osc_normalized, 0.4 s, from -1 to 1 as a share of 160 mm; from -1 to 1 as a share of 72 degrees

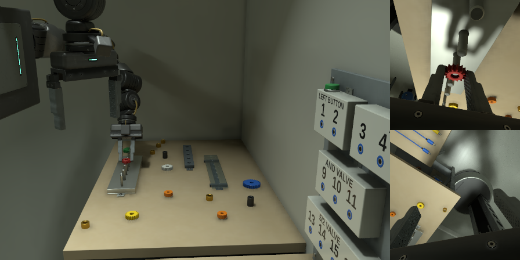R 419 -223 356, 0 0 -100, -59 -80 0, 110. L 339 349 66, 5 -46 -89, 99 11 0, 30. Base. Camera 654 -881 517, -5 96 -27, 100 6 0

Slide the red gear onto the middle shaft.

[0.000, 0.000, 0.000, 0.000, 0.000, 0.000, -1.00, -0.004, -0.004, -0.143, 0.000, 0.000, 0.000, 1.00, 0.000, 0.000, 0.000]
